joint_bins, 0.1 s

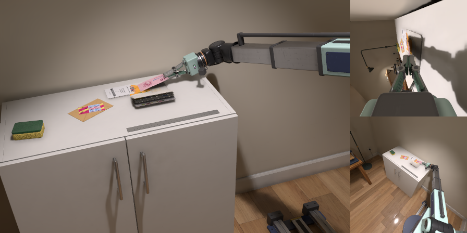R joints 68 75 169 175 78 -65 -9, 561 -722 38, 96 -1 -28, -28 0 -96, 0. Torso joints 617. Base. Camera 944 721 770, -23 -82 -53, -95 30 -5

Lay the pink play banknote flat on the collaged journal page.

128 128 128 128 128 128 128 64 128 128 128 128
